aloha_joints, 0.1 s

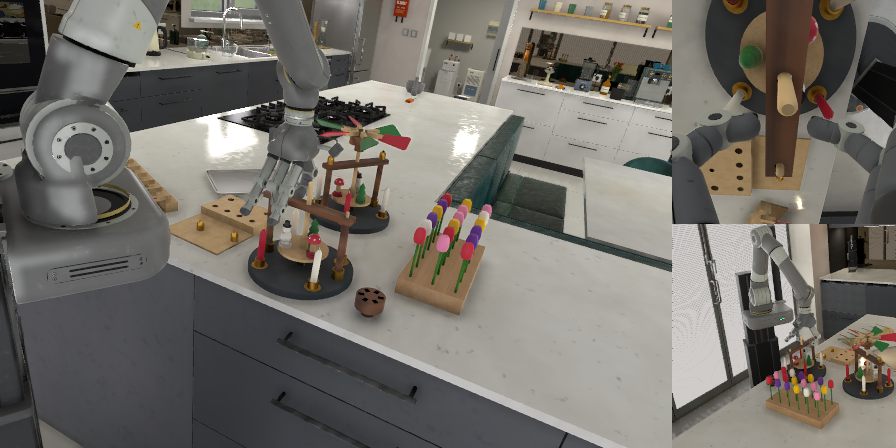R joints 1 19 19 123 -24 48 165, 477 115 156, -1 -3 -100, -88 -48 3, 42, tips 0 -34 158, 30 116 164, 0 32 160, -30 122 159. Torso joints 880. Base. Camera -23 -698 569, 56 71 -43, 82 -56 14
[0.009, 0.331, 0.332, 2.139, -0.424, 0.837, 2.884, 0.28, 0.000, -0.034, 0.158, 0.030, 0.116, 0.164, 0.000, 0.032, 0.160, -0.030, 0.122, 0.159, 0.880, 0.000, 0.000, 0.000]

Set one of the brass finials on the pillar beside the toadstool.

[0.012, 0.312, 0.335, 2.133, -0.419, 0.865, 2.865, 0.28, 0.000, -0.034, 0.158, 0.030, 0.120, 0.160, 0.000, 0.031, 0.161, -0.030, 0.125, 0.156, 0.880, 0.000, 0.000, 0.000]
